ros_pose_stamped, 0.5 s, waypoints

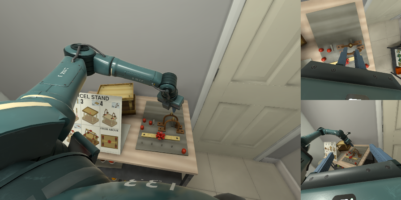R 343 -233 1201, 45 89 -7, 88 -45 -12, 110. L 509 195 996, 36 0 -93, -1 -100 0, 22. Base. Head 34 40. Camera 99 48 1414, 63 43 -65, 56 -83 0
right_pose: {position: {x: 0.3431, y: -0.2335, z: 1.2007}, orientation: {x: -0.643, y: -0.348, z: -0.558, w: 0.392}}
right_gripper: {position: 0.1100}
left_pose: {position: {x: 0.5091, y: 0.1949, z: 0.9957}, orientation: {x: 0.983, y: -0.006, z: 0.185, w: 0.001}}
left_gripper: {position: 0.0223}
base: {forward: 0.0000, left: 0.0000, turn_left: 0.000}
head: {pan: 0.598, tilt: 0.704}

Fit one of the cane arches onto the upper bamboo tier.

left_pose: {position: {x: 0.5263, y: 0.1958, z: 0.9513}, orientation: {x: 0.982, y: -0.006, z: 0.188, w: -0.001}}
base: {forward: 0.0000, left: -0.0001, turn_left: 0.000}
head: {pan: 0.595, tilt: 0.703}
